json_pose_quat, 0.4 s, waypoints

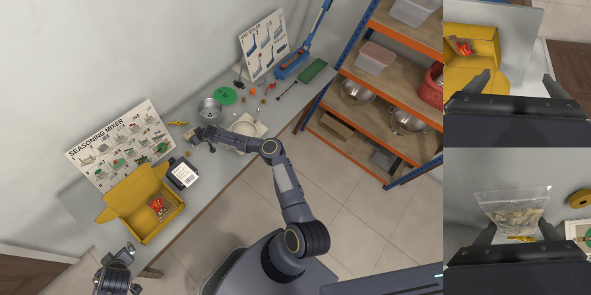R 755 -346 19, 59 -4 -80, 7 100 0, 86. L 495 270 219, 50 0 -87, 0 100 0, 110. Base. Camera 196 99 1151, 31 -38 -87, -73 -68 4
{"right": {"position": [0.755, -0.346, 0.019], "rotation": [0.313, 0.034, 0.949, -0.009], "gripper": 0.086}, "left": {"position": [0.495, 0.270, 0.219], "rotation": [0.256, -0.001, 0.967, 0.001], "gripper": 0.110}, "base": [0.000, 0.000, 0.000]}

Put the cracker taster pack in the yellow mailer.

{"right": {"position": [0.756, -0.346, 0.019], "rotation": [0.312, 0.034, 0.949, -0.009], "gripper": 0.079}}
